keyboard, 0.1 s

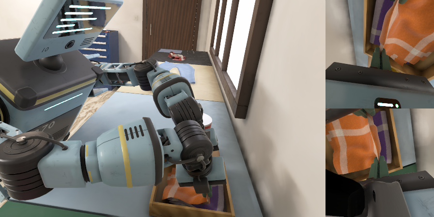R 141 433 437, 33 90 27, 94 -29 -17, 3. L 157 427 545, 41 90 16, -91 39 15, 3. Base. Camera 498, 2 41 91, 100 -5 0

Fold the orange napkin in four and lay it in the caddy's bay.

R> d4 f10 s1 z15 L> d4 f10 s1 l1 z15
